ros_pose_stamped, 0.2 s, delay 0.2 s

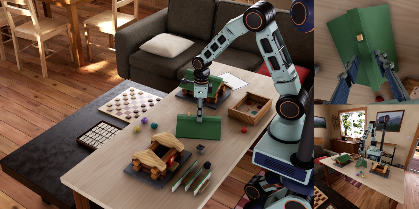R 440 -11 82, 0 0 -100, 46 -89 0, 41. Base. Camera -267 1265 1093, 50 -67 -55, -81 -59 -3
pose: {position: {x: 0.4398, y: -0.0112, z: 0.0821}, orientation: {x: 0.972, y: 0.235, z: 0.001, w: 0.002}}
gripper: {position: 0.0408}
base: {forward: 0.0000, left: 0.0000, turn_left: 0.000}

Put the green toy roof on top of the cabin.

pose: {position: {x: 0.4397, y: -0.0114, z: 0.0821}, orientation: {x: 0.972, y: 0.235, z: 0.001, w: 0.002}}
gripper: {position: 0.0108}
base: {forward: 0.0000, left: 0.0002, turn_left: 0.000}
